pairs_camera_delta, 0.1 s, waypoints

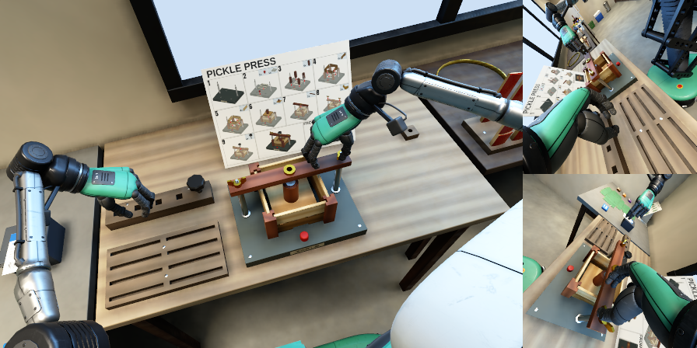R 154 -35 751, 10 58 81, -98 21 -3, 49, tips 15 13 125, 23 76 125, 6 77 126, -10 40 66, -21 39 60. L -276 83 714, 10 58 81, -97 23 -5, 19, tips 15 -30 125, 24 -64 125, 7 -64 125, -9 -40 66, -22 -39 59. Base. Camera 796, -10 -58 -81

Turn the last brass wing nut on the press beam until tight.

R: position x=-11 y=-4 z=+4 rotation rx=+0.2 ry=+0.6 rz=+0.8 grip=-15 thumb thumb_x=+0 thumb_y=+5 thumb_z=+0 index index_x=+0 index_y=+1 index_z=+0 middle middle_x=+0 middle_y=+0 middle_z=+0 ring ring_x=+0 ring_y=+0 ring_z=-2 little little_x=+0 little_y=+0 little_z=-1 | L: position x=+0 y=+1 z=+0 rotation rx=+0.0 ry=-0.1 rz=-0.2 grip=-1 thumb thumb_x=+0 thumb_y=+0 thumb_z=-1 index index_x=+0 index_y=+0 index_z=+0 middle middle_x=+0 middle_y=+0 middle_z=+0 ring ring_x=+0 ring_y=+0 ring_z=-1 little little_x=+0 little_y=+0 little_z=+0 | base forward=+1 left=+0 turn_left=+0.0
